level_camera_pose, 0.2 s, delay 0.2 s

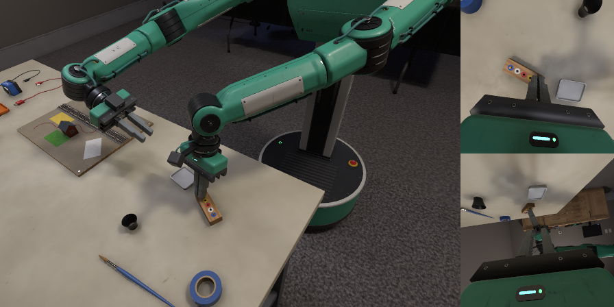R -242 417 514, 76 50 -42, 48 0 88, 18. L -104 518 405, -18 97 -19, -73 0 68, 3. Camera 557, -4 70 72, 100 6 0
R440604379576550458548500588018 L474629351482597481427500568003

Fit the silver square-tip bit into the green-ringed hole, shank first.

R440604378 L474630351483597481427500568004
